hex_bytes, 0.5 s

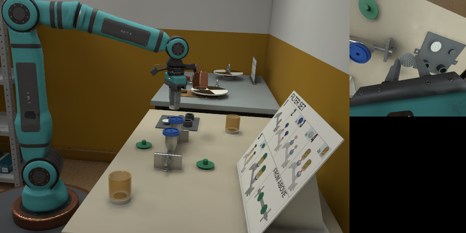R 12 366 1327, 0 100 1, -39 -1 92, 40. Camera 1273, 1 30 95, 100 -4 0

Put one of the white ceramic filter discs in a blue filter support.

9A236675D800800800AED
